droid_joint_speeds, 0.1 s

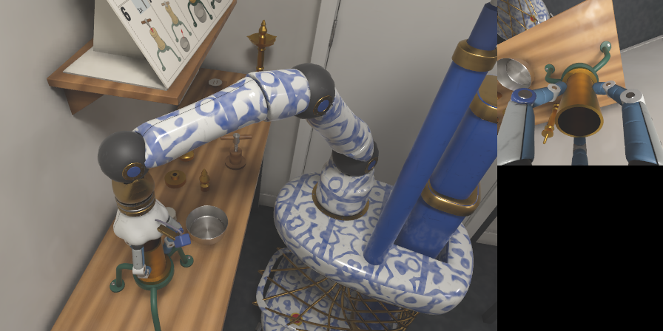R joints -62 35 -8 65 4 81 2, 355 459 158, 0 0 -100, 61 79 0, 45, tips 0 -31 146, 25 15 146, -27 15 146. Torso joints 407. Base. Camera 55 755 773, 26 -68 -69, -92 -40 5

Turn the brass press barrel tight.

[-0.22, 0.02, -0.37, 0.00, 0.18, 0.03, 1.96, 0.79, 0.000, 0.000, 0.000, 0.000, 0.000, 0.000, 0.000, 0.000, 0.000, 0.000, 0.000, 0.000, 0.00]
